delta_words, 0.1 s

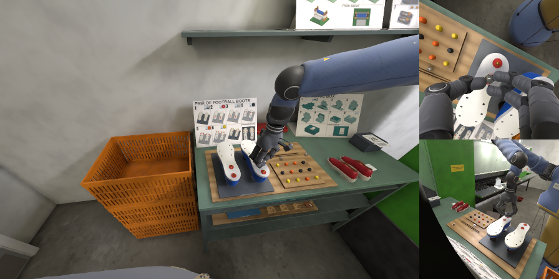R 239 481 427, 1 100 1, -87 1 -50, 6, tips 0 -17 159, 15 17 161, -15 6 158. Base. Camera 638, 0 64 77, 100 0 0

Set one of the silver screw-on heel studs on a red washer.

R left 11 down 3 near 17 tipnear 1 close 6t500504498i500494497m500500500 B500500500
